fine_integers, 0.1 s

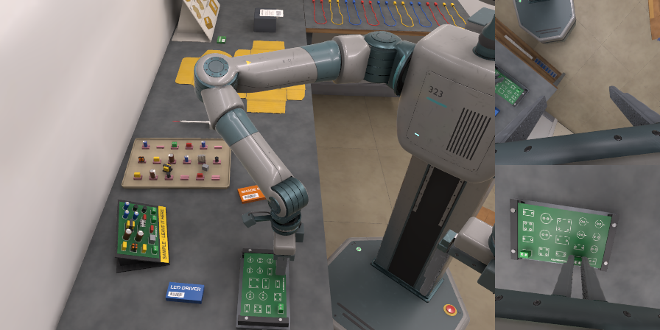R 523 -163 51, 0 0 -100, -76 -65 0, 15. L 559 227 362, 0 0 -100, 0 100 0, 128. Base. Camera 1044 204 992, -53 -50 -68, -69 73 1
52347,-16304,5051,-28490,13235,54,1496,55867,22701,36179,2,-31389,3,12800,0,0,0

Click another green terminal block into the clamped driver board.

52377,-16346,4632,-28503,13165,123,0,55886,22703,36171,0,-31396,-4,12800,-11,-5,2
